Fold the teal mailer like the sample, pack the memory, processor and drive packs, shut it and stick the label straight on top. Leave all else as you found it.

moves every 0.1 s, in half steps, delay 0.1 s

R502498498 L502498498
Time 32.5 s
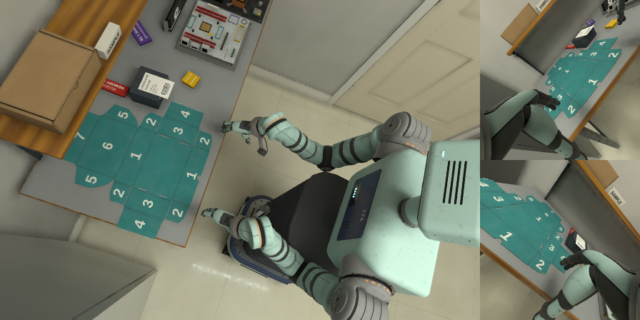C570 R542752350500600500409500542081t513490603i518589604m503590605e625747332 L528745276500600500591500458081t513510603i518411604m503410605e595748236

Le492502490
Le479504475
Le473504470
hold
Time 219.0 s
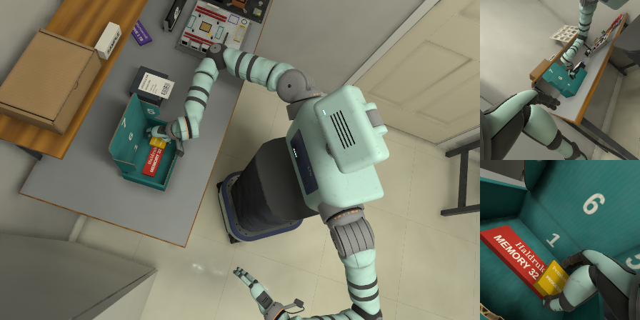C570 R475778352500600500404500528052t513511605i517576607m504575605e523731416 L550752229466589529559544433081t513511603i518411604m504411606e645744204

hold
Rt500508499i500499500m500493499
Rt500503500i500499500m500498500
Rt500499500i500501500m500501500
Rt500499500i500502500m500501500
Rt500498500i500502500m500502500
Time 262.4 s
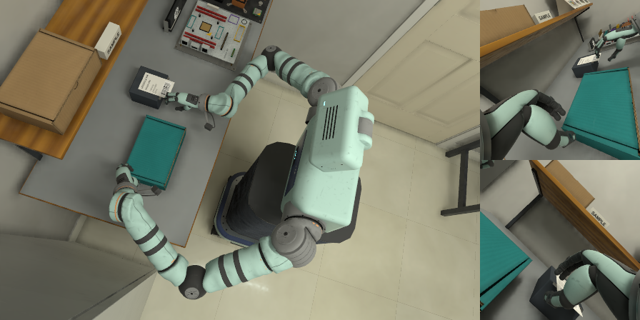C570 R485761383443581512423441524032t513517605i518561605m504561605e578740428 L459749309518596520558507419030t513482604i518440605m504439605e510736231

R501512566510502512500e531488519
R501504525
R502500502
hold
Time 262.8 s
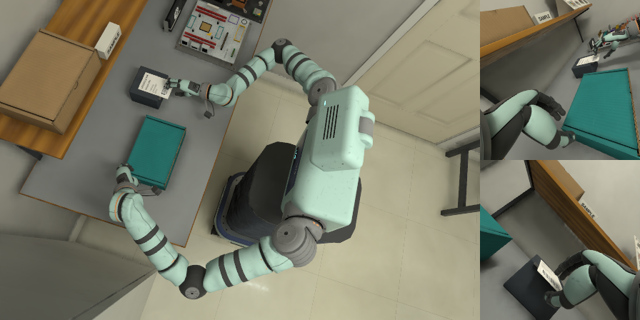C570 R484764397436574519428433521032t513517605i518561605m504561605e585737433 L459749309518596520558507419030t513482604i518440605m504439605e510736231

R502496498
hold
hold
R503494496 L502496498
hold
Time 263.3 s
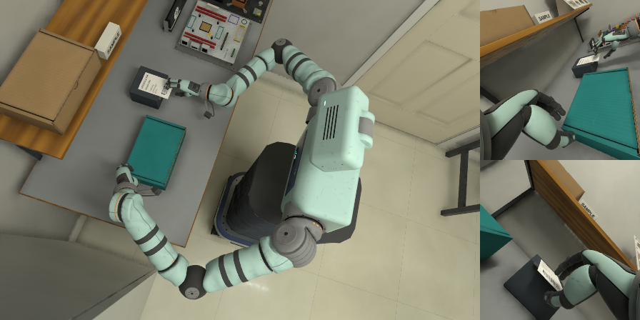C570 R484764397436574519428433521032t513517605i518561605m504561605e585738433 L459749309518596520558507419030t513482604i518440605m504439605e510736231

hold
R500498500t500501500i500499500 L502498498
R491502504t500505500i500495500m500496501
R480506508
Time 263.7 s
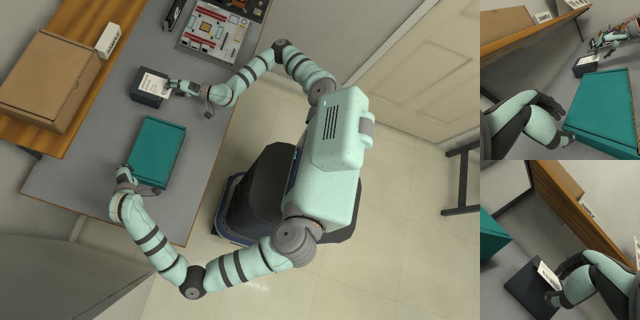C570 R484764397436575519428433521031t513518605i518561605m504561605e584738433 L459749309518596520558507419030t513482604i518440605m504439605e510736231

R476506507t500505500i500494500m500495500
R478502506500500502500t500505500i500494500m500494500
R485496505i500494500m500494500
R491492502501500504500t499504500i500494500m500495500
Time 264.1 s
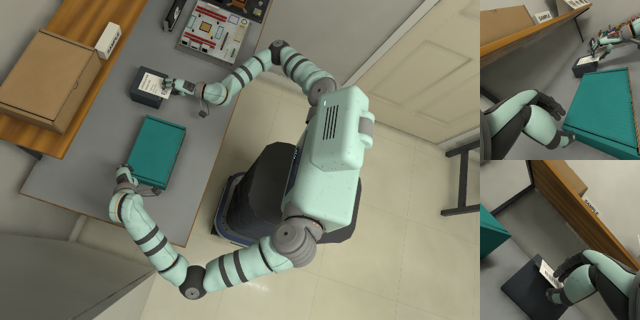C570 R479766398436574519429433521020t513523605i518555606m504556605e582738432 L459749309518596520558507419030t513482604i518440605m504439605e510736231

R498488500501500504500t499505500i500494500m500494500
R502486498501500504500t500505500i500494500m499494500
R504486499501500504500t500505500i500494500m499494500e498496502
R504486501501500504500t500505500i500494500m500494500e498494502
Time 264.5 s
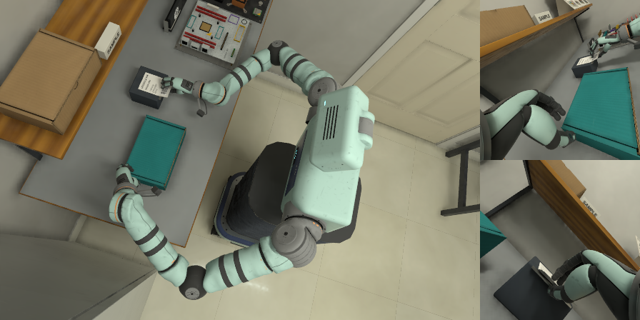C570 R478764399434572519431431520007t513528605i518548606m504549606e582738432 L459749309518596520558507419030t513482604i518440605m504439605e510736231

R502488500t500505500m500495500e498496502
R504490499t500506499
Rt501508497i499493497m500497498
R504494499t503521490i498485493m501493495
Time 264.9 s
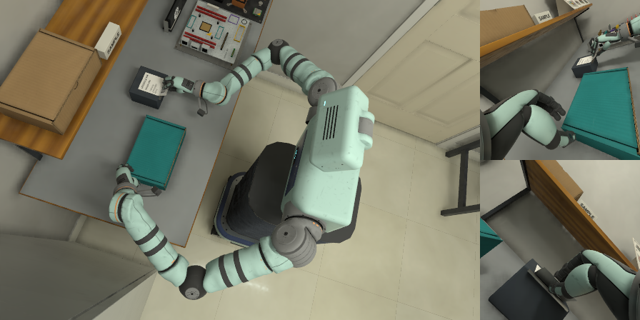C570 R478762399432571520432430520000t513532605i518543606m503544606e582737432 L459749309518596520558507419030t513482604i518440605m504439605e510736231

Rt505532482i497478488m501489493
Rt505535478i497477486m501489493
Rt505533480i497477486m500488493
hold
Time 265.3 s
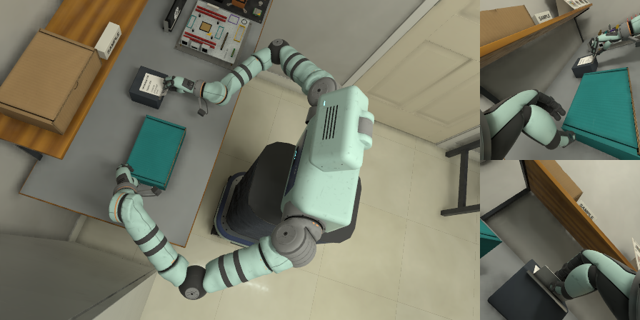C570 R478761399432571520432429520000t513534604i518541605m504542605e582737432 L459749309518596520558507419030t513482604i518440605m504439605e510736231

Ri497476486
hold
R500494498
R498484500502500502500
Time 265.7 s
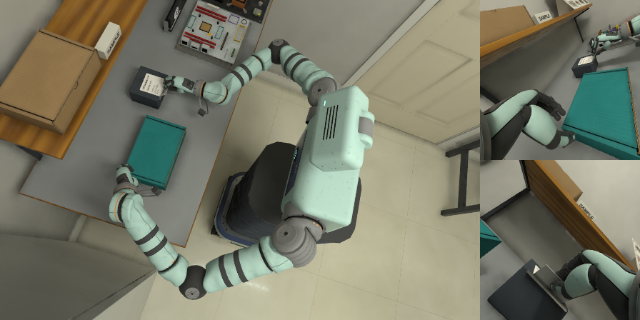C570 R478761399432571520432429520000t513535604i518541605m504542605e582737432 L459749309518596520558507419030t513482604i518440605m504439605e510736231

R496474501501500504500
R493470503501500504500
R493468503501500504500
R493462503501500504500
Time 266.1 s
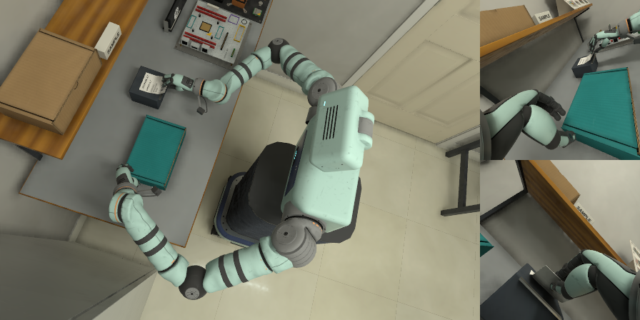C570 R477756399430569520434428519000t513535604i518541605m504542605e581736433 L459749309518596520558507419030t513482604i518440605m504439605e510736231

R491458502501500504500e487482503
R492456500501500506500e487480503
R494454501503500507500
R495448503503500505500
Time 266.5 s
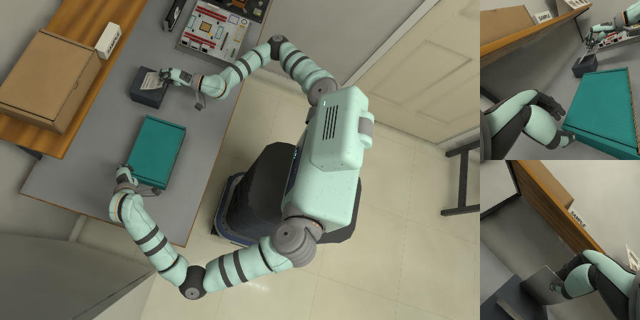C570 R475749399428567521436425519000t513535604i518541605m504542605e579733433 L459749309518596520558507419030t513482604i518440605m504439605e510736231

R496446497501500504500
R498454469
R501468437e460508476
R501484416e451522461
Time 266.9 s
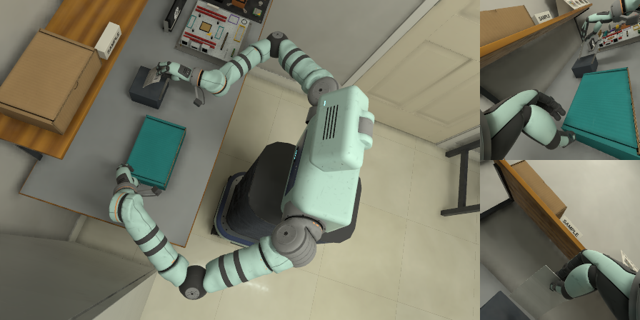C570 R473738395426564521438423518000t513535604i518541605m504542605e574731432 L459749309518596520558507419030t513482604i518440605m504439605e510736231

R501494404e447536448
R502500400e447540440
R504500401e448538434
R503500403e451536429
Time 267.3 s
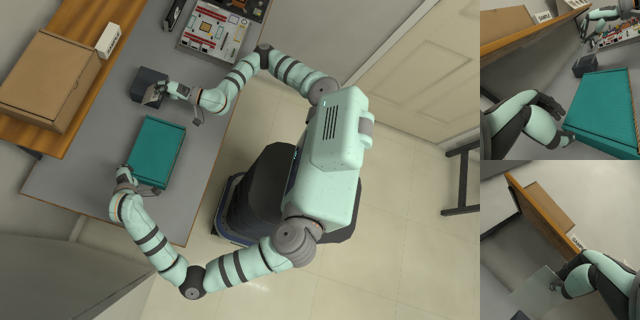C570 R473737377426564522438423518000t513535604i518541605m504542605e565737422 L459749309518596520558507419030t513482604i518440605m504439605e510736231

R501502402e454532423
R501502402e457526420
R503500403e461520419
R503500403e466516416
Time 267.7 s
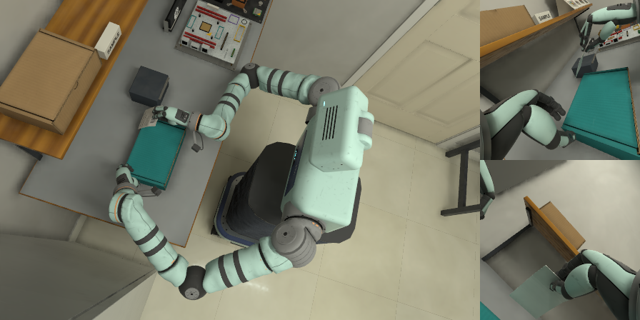C570 R473738355426564522438423518000t513535604i518541605m504542605e555744405 L459749309518596520558507419030t513482604i518440605m504439605e510736231

R502500411e473512421
R503498445e485504452
hold
L504496503
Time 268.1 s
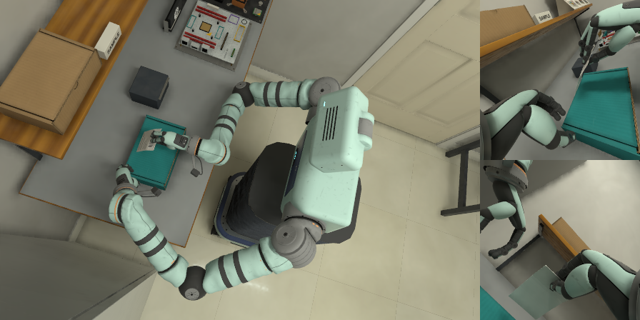C570 R474738336426564522438423518000t513535604i518541605m504542605e550747389 L459749309518596521558507419030t513482604i518440605m504439605e510736231

R503498505
hold
hold
R502508502498500500500
